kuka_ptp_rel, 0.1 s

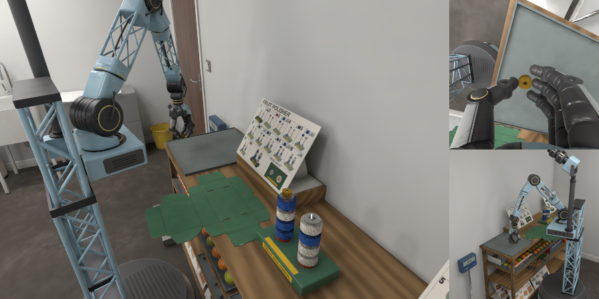R joints -26 36 10 121 -15 24 42, 514 310 106, 0 0 -100, 99 10 0, 25, tips 0 -23 175, 30 19 177, 0 25 179, -30 17 177. Torso joints 631. Base. Camera -86 -1053 740, 48 75 -45, 83 -56 -5

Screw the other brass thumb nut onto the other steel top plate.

PTP_REL {A1 3.36, A2 -1.40, A3 1.37, A4 1.76, A5 -1.10, A6 0.02, A7 -2.78}
GRIP(10.1)
